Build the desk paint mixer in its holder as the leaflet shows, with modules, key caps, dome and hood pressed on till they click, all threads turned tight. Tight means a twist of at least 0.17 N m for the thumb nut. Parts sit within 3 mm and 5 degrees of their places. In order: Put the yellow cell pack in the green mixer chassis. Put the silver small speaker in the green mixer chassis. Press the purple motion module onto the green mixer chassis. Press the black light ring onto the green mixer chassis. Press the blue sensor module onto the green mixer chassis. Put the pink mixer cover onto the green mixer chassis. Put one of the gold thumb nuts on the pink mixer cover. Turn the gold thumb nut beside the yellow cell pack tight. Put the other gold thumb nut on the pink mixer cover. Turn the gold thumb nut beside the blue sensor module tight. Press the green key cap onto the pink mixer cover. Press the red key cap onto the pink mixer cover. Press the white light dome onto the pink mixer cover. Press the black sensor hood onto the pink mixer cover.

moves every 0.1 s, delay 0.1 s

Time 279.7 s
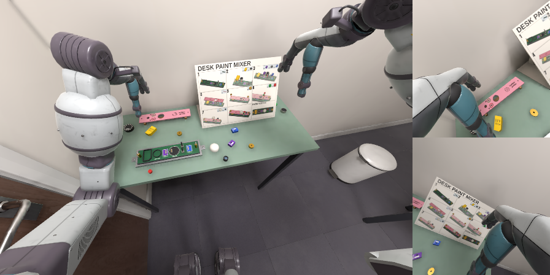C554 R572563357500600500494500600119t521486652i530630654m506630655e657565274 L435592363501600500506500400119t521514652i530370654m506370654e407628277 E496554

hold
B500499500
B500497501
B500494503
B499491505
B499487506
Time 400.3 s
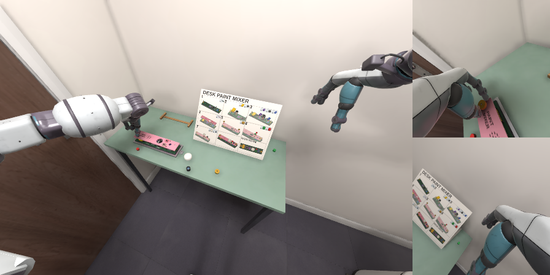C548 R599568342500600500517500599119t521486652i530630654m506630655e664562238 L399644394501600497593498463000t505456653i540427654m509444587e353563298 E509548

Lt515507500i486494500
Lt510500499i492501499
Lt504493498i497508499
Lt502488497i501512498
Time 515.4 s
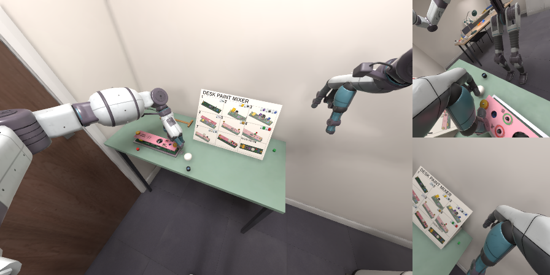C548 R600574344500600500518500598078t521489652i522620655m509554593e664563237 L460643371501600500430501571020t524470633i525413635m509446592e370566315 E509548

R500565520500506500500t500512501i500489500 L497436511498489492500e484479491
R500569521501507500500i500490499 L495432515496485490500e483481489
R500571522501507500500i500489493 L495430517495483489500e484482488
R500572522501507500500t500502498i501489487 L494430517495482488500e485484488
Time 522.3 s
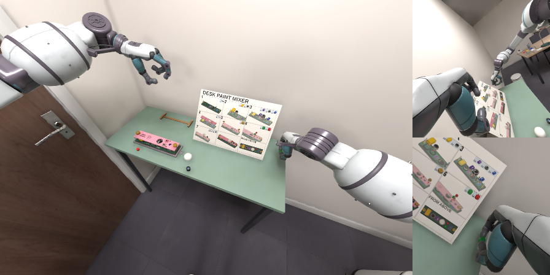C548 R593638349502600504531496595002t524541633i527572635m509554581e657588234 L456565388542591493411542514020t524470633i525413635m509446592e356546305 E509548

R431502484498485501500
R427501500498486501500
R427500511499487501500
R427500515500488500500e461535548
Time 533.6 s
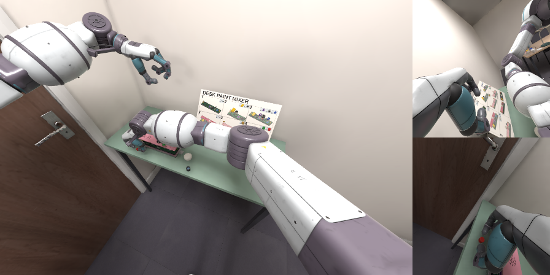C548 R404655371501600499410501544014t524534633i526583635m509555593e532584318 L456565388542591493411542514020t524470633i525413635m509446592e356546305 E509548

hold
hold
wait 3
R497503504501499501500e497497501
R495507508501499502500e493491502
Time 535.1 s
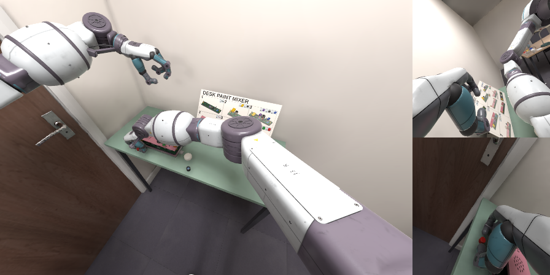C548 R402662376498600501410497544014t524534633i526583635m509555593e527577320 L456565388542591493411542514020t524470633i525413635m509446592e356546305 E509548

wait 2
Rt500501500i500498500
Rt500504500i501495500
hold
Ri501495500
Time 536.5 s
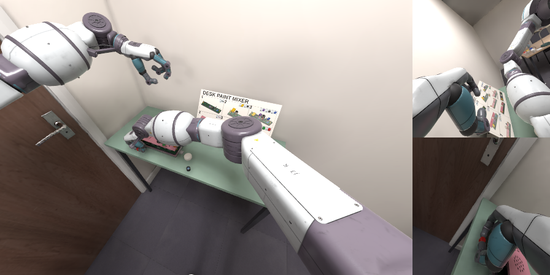C548 R402662376498600501410497544003t524540633i527573635m509555593e527577320 L456565388542591493411542514020t524470633i525413635m509446592e356546305 E509548

R500500500t501504499i500496499
R500492500m500500496e503502500
R500481500m500500496e506501501
R501466500m500500496e510491505
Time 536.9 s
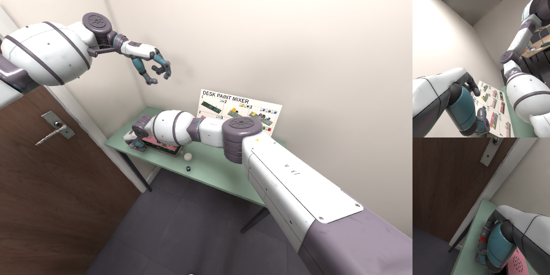C548 R402660375498600501410497544002t524540633i527572635m509554588e527578320 L456565388542591493411542514020t524470633i525413635m509446592e356546305 E509548

R505455501500502500500m500500496e514479509
R519453504500507500500e527474512
R536461506500512500500m500500497
R554477509499518500500e554491508
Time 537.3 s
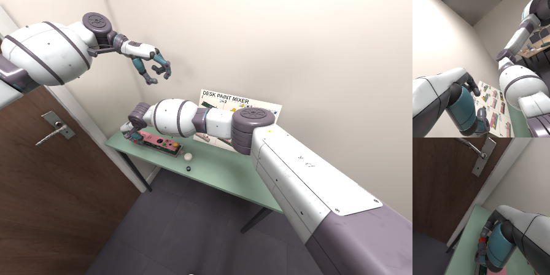C548 R407643377498600502413497549002t524540633i527572636m509554583e534571323 L456565389542591494411543514020t524470633i525413635m509446592e356546305 E509548

R564490511499521500500m500501498e559511500
R568500513499523500500e557510497
R564503512499522499500e551502496
R552507510500518499500
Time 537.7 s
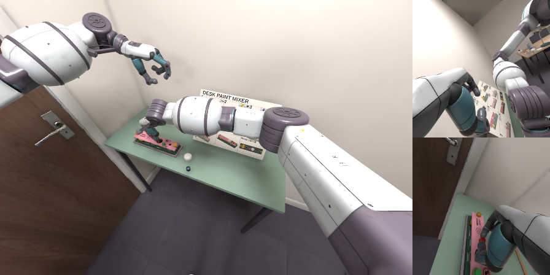C548 R431639381497600502431496572002t524540633i527572636m509555581e556572324 L456565388542591493411542514020t524470633i525413635m509446592e356547305 E509548

R539515505500514499500
R522518503500508499500
R510515502
R502510501499501499500
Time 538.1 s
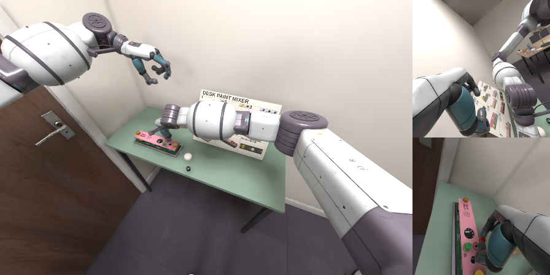C548 R445644383498600503444497583003t524540633i527572636m509555581e569573322 L456565388542591493411542514020t524470633i525413635m509446592e356547305 E509548

hold
hold
hold
hold
hold
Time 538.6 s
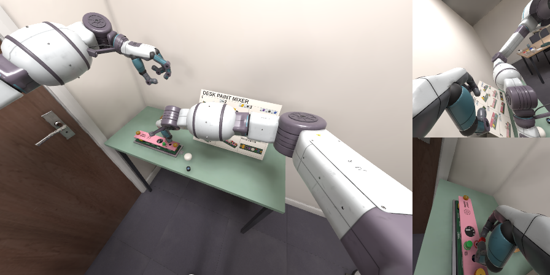C548 R445645383499600502444498583003t524540633i527572636m509555581e568574322 L456565388542591493411542514020t524470633i525413635m509446592e356546305 E509548

R500501500
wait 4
R500501500
R500503500500500501500
R500505499
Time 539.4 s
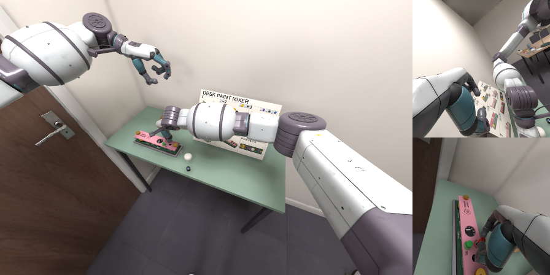C548 R445645383499600502444498583003t524540633i527572636m509555581e568574322 L456565388542591493411542514020t524470633i525413635m509446592e356546305 E509548

R500505499
R500505500
R500505500
R500505500
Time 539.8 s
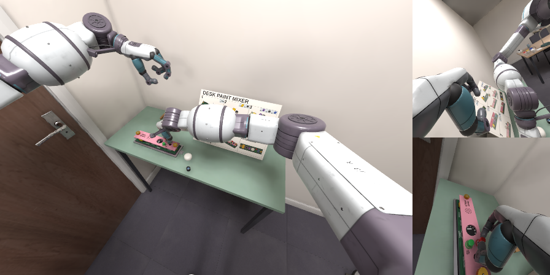C548 R445647383498600502444497583003t524540633i527572636m509555581e569576322 L456565388542591493411542514020t524470633i525413635m509446592e356546305 E509548

R500505500
R500505500
R500505500
R500505500
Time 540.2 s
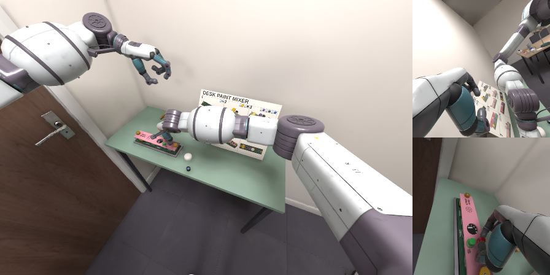C548 R445649383498600502444497583003t524540633i527572635m509555581e568577321 L456565388542591493411542514020t524470633i525413635m509446592e356546305 E509548

R500506500
R500500500
hold
hold
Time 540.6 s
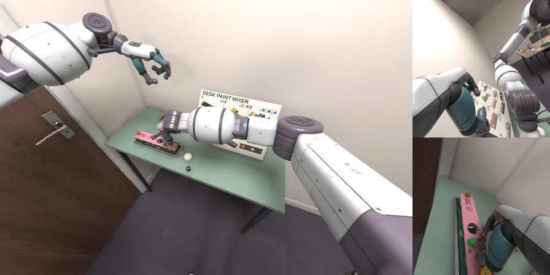C548 R445650383498600502444497583002t524541633i527572635m509555581e568577321 L456565388542591493411542514020t524470633i525413635m509446592e356547305 E509548

hold
hold
hold
Rt501504499i501496498
R500502500t501506498i501494497
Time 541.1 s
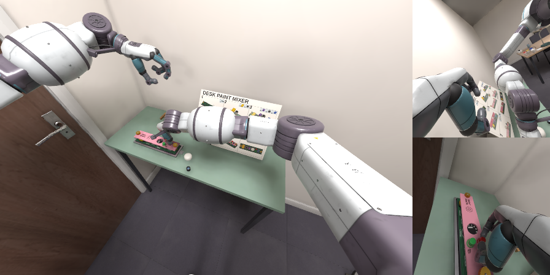C548 R445650383498600502444497583002t524540633i527572635m509555581e568577321 L456565388542591493411542514020t524470633i525413635m509446592e356546305 E509548

R500504500t501508497i501492496m500500499
R500506500
R501507500t501509497m500501498
R501509500
R500510500
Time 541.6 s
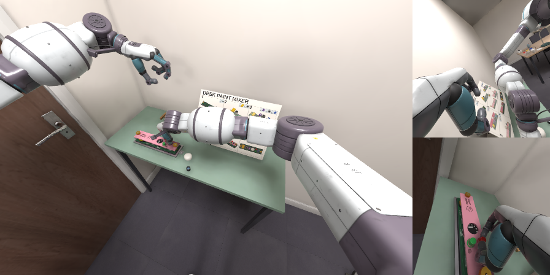C548 R445650383498600502444497583002t524541632i527571635m509555580e568577321 L456565388542591493411542514020t524470633i525413635m509446592e356547305 E509548

R500511500
R500501501
hold
hold
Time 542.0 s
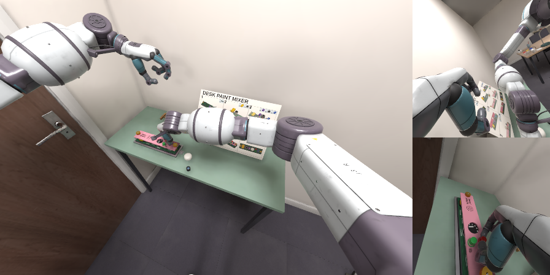C548 R445651383498600502444497583002t524541632i527571634m509556579e568577322 L456565389542591493411542514020t524470633i525413635m509446592e356547306 E509548

hold
hold
hold
R500501500
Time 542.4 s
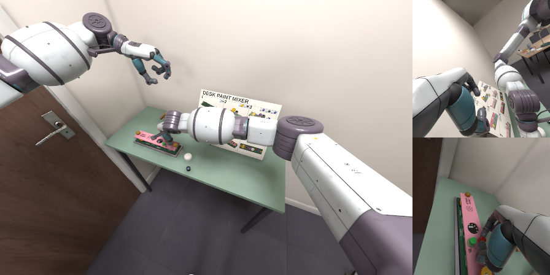C548 R445650383498600502444497583002t524541633i527571635m509556579e568577321 L456565388542591494411542514020t524470633i525413635m509446592e356547305 E509548

R500499500
hold
R500498501
hold
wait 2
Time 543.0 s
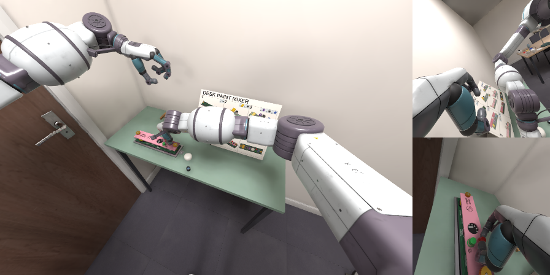C548 R445650383498600502444497583002t524541633i527572635m509556579e568577321 L456565388542591493411542514020t524470633i525413635m509446592e356546305 E509548

R500500501t500504498i501496498
R500501501t500501500i500499500
Rt500499500i500501500
hold
R501501500t500499500i500502500
hold
R500500500t500495500i499506500m500500501
Rt500491500i498511499m500499506
